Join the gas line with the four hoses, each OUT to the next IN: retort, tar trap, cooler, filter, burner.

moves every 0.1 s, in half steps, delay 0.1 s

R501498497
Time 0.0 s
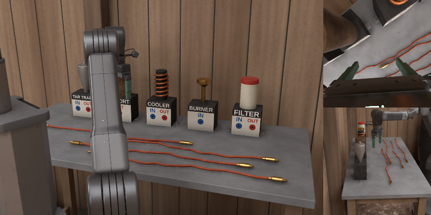C519 R456605610500600500570500429110e457541518

B498504500
B491515500
B483529500
B476541500
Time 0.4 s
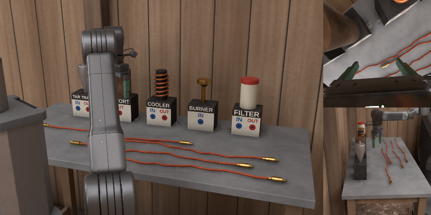C519 R455605611500600500570500429110e454541518

B473547500
R499498498 B474546499
B477540499
B483530500
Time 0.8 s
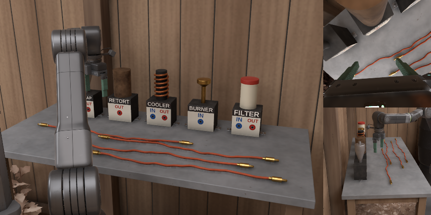C519 R430605618500600500570500429110e433541524

B491516500
hold
hold
hold
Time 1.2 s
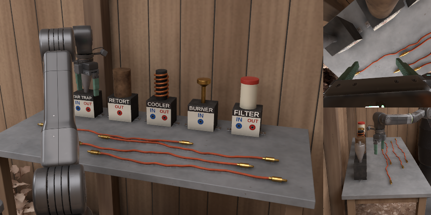C519 R424605619500600500570500428110e424540527

hold
hold
hold
hold
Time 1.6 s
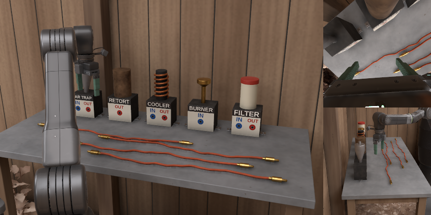C519 R424605619500600500570500429110e425541527

R495500498502494499460
R488502499502488499460
R479504496503478497460
R471508498505470496500
R464508498507466495460
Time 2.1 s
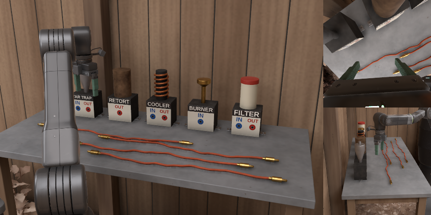C519 R422606619501600501576500435093e423541526

R464510498507464497460
R464508498507462497460
R462510499507462497500
R462510499507462497500
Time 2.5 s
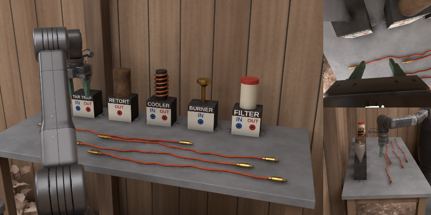C519 R415608620503600505589500454070e419539524

R462510497508462499500
R462508497508464499500
R462508499506464499500
R462510499506462499500
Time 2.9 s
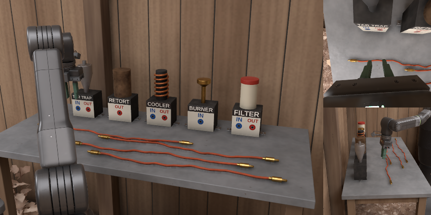C519 R407611620502599512598500481030e416538521

R462510499507462501500
R460508498509462500500
R460508498509462500500
R461510500508464503500
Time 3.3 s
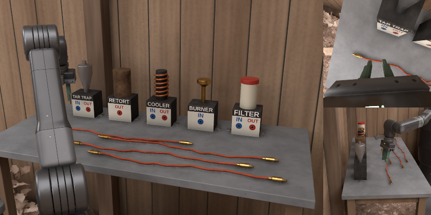C519 R398613620498599517600500509030e414537520

R462510499506464504500
R462510497506462504500
R460510498508462503500
R462512497508464503500
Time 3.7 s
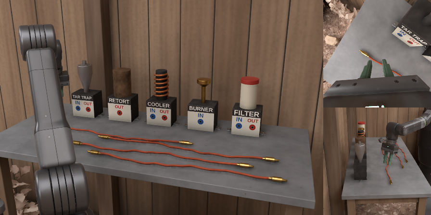C519 R389616620490597521592500540030e412537519

R466514497506464504500
R469516498507462506500
R471518498505462507500
R474520496505462507500
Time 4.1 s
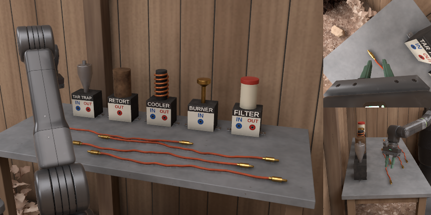C519 R381619620482596522577500563030e410538519

R479524496505462507500
R483528496505464507500
R486530497504464505500
R490530498504464505500
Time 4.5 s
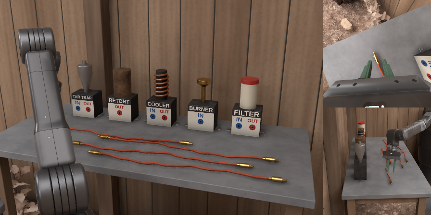C519 R376625620471594519557501582030e410540522

R493530499503466507500
R497524497502474505500
R497514497502484504500
R498504496501492502500
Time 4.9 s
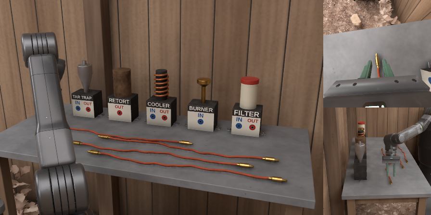C519 R374631620464592513535500594030e411543526

hold
hold
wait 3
R503498497
hold
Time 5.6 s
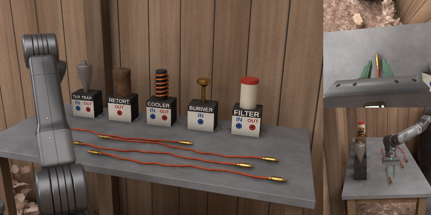C519 R374632619463592512532500595030e411544526

hold
hold
R499508498
R500518500
R500532500
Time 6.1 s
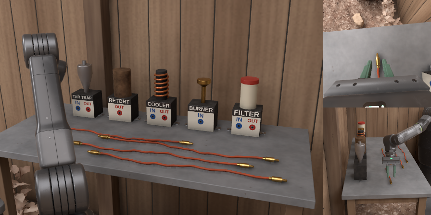C519 R374632619463592512532500595030e411544526

R500538500
R502532499
R502520499
hold
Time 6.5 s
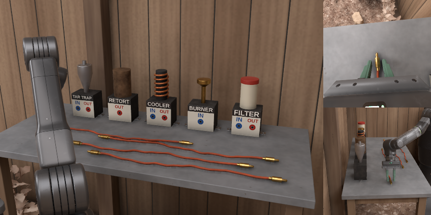C519 R374640620463592512532500595030e410547528

R501502497500498500500
R501498497500498500470
hold
hold
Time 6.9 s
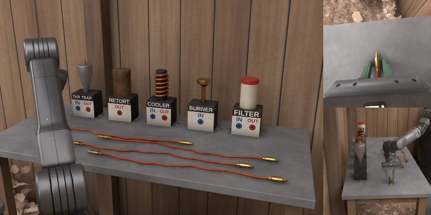C519 R374641620463592512531500595030e410547529

hold
hold
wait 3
R499492498502506499500
R500486500502512499500
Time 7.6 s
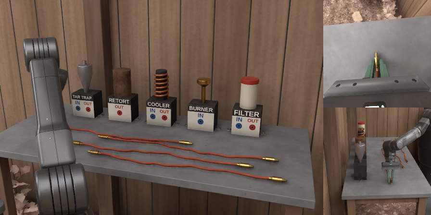C519 R374641620463592512531500595014e410547529

R500474500500520500500
R503466501500528500500
R505462502500534500500
R505464502500536500500
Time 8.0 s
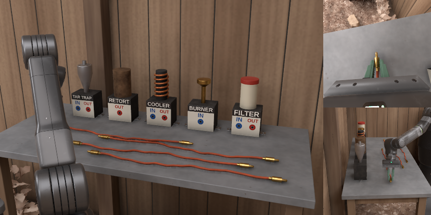C519 R374638620464592516542500591014e410544526

R509468505500538500500
R514470507500538500500
R519474509500536500500
R522478510500536500500
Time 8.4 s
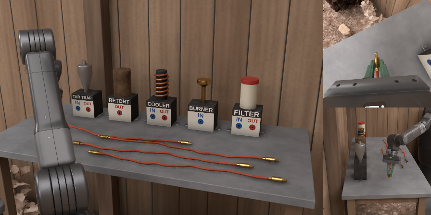C519 R376630621471592526567500574014e410540522

R526484510500536500500
R529488511500538500500
R534490513502538499500
R537494514501536497500
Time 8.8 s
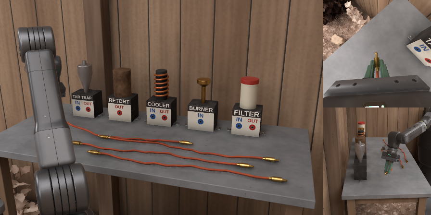C519 R381627624479592533585501553014e411538520

R540498515499536498500
R538502518500538500500
R537504519500538500500
R535506520500536500500
